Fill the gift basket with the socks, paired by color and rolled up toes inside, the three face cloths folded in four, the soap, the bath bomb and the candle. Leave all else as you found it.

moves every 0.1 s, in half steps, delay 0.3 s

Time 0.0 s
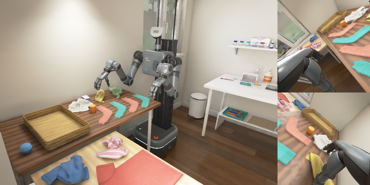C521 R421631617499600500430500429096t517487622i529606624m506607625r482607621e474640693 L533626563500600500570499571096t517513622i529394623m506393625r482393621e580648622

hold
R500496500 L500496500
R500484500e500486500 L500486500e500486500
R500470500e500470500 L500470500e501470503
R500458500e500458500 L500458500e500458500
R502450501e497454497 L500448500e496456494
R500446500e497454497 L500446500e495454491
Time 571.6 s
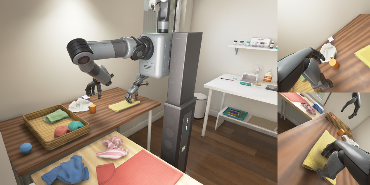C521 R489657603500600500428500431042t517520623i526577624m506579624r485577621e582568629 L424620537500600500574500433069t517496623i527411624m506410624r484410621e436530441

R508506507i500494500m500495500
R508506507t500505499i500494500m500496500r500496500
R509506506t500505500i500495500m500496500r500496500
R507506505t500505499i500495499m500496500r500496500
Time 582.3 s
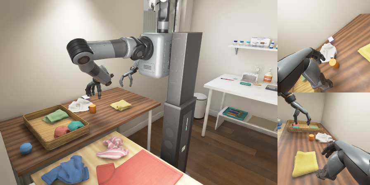C521 R474621607501592461400498494052t517513623i527581625m506582625r484581621e586564630 L424621537500600500574500433069t517496623i527411624m506410624r484410621e436530441

R509494536478524506500t500500501
R508494533477524504500t500499500
R509494536477524504500t500501500r500499500
R509492536479526505500t500501500i500499500
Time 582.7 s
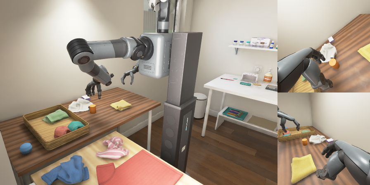C521 R476619615491584447401497513051t517513623i527581625m506581625r484581621e592562630 L424620537500600500574500433069t517496623i527411624m506410624r484410621e436530441

R508494533478526506500
R508494533476524506500
R509494532479522505500
R505496519486514503500
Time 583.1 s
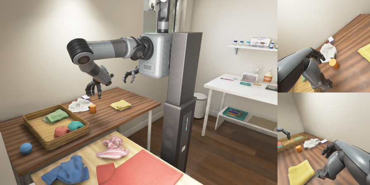C521 R478617622477574436405498532050t517514624i527581625m506581625r484581621e597561628 L424620537500600500574500433069t517496623i527411624m506410624r484410621e436530441

hold
R500500500
hold
hold
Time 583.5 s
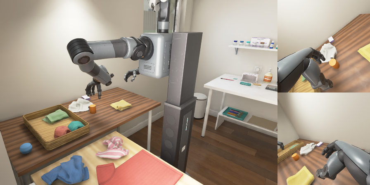C521 R479616627466564431410500544050t517514624i527580625m506581625r484581621e600563625 L424620537500600500574500433069t517496623i527411624m506410624r484410621e436530441

L501502503
L505506509500502500500
L510512517500504500500
L516520526501506503500
L523526535501506503500
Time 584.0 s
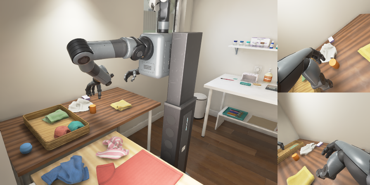C521 R479616627466564431410499544050t517514624i527580625m506581625r484581621e600563625 L425621537500600500574500433069t517496623i527411624m506410624r484410621e435531441

L528530543499506502500
L536532551501508503500e496580533
L542532557501508503500e504590534
L549532560502506501500e512596541
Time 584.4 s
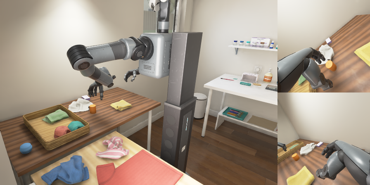C521 R479616627466564431410499544050t517514624i527580625m506581625r484581621e600563625 L428625543499600500572501430069t517496623i527411624m506410624r484410621e434538444

L557528563502506501500e518596546
L561524563e528596550
L563520564502502501500e537594553
L564516562e543588554
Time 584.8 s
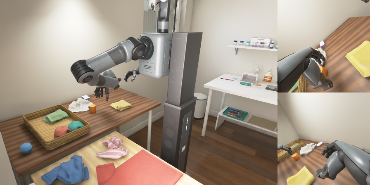C521 R479616627466564431410499544050t517514624i527580625m506581625r484581621e600562625 L437632555497600501568502427069t517496623i527411624m506410624r484410621e434557452

L565510558500502500500e549578551
L561504552e551568550
L556502544499500497500e551556546
L550500537500498496500e547546540
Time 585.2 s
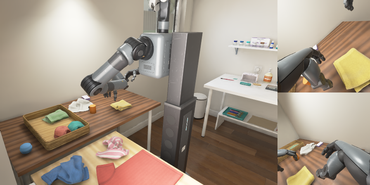C521 R479616627466564431410500544050t517514624i527580625m506581625r484581621e600563625 L450636569497600501566503425069t517496623i527411624m506410624r484410621e441577463

L541496531e541536533
L534496524499500497500e533526526
L524496516e522516520
L512498507e512508509
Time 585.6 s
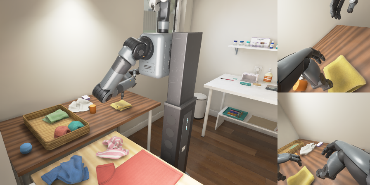C521 R479616627466564431410499544050t517514624i527580625m506581625r484581621e600563625 L463637579499600501566501425069t517496623i527411624m506410624r484410621e452590473

hold
hold
L498512499
L500524500t500502500i500498500m500498500r500498500
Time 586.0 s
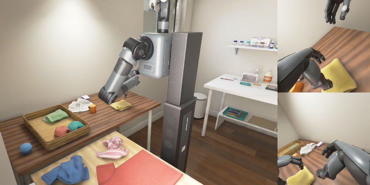C521 R479616627466564431410499544050t517514624i527580625m506581625r484581621e600563625 L468636582500600500566500425069t517496623i527411624m506410624r484410621e457594477

L500530500500498500500t500506500i501494500m500494500r500494500
L500530500t500502500i500498500m500499500r500499500
L500532500t500506500i500495500m500495500r500495500
L500530500t500505500i500496500m500496500r500496500
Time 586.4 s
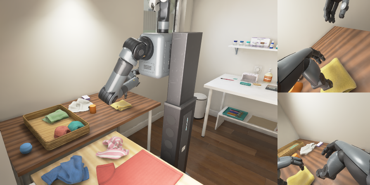C521 R479616627466564431410499544050t517514624i527580625m506581625r484581621e600563625 L468639582500600500566500425071t517497623i528409624m506409624r483409621e458594477

L500526500m500495500
L498522499r500498500
L500522500
L500522500
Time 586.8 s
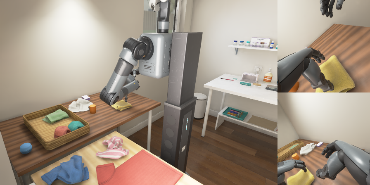C521 R479616627466564431410499544050t517514624i527580625m506581625r484581621e600563625 L468645582500600500567500426082t516503623i528404625m506404624r483404621e459595477

L500520500
L500518500
L500512500
hold
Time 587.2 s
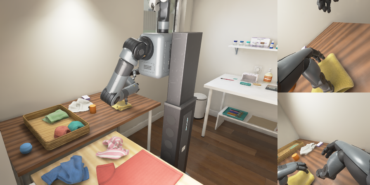C521 R479616627466564431410499544050t517514624i527580625m506581625r484581621e600563625 L468651583500600500567500426086t516505623i528403624m506402624r483402621e461596477

hold
hold
L501502498
L501504498
